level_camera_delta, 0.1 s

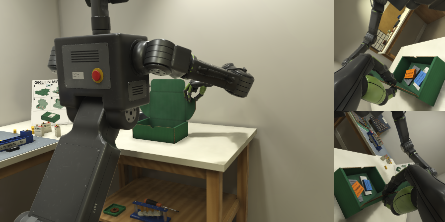R 107 203 1361, -42 88 22, -91 -41 -10, 2, tips 14 36 123, 22 48 123, 7 60 125, -10 41 57, -22 41 52. L -125 201 1490, 41 88 -25, -37 41 83, 5, tips 14 -34 123, 22 -48 123, 6 -61 125, -10 -40 63, -21 -40 57. Base. Camera 1184, 0 18 98, 100 3 0

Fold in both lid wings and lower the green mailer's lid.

R500500500500501501498t503515495i499496498m499490495r499501499l500500499 L499500495499495500495t502489497i500502499m500509496r500500498l501500499
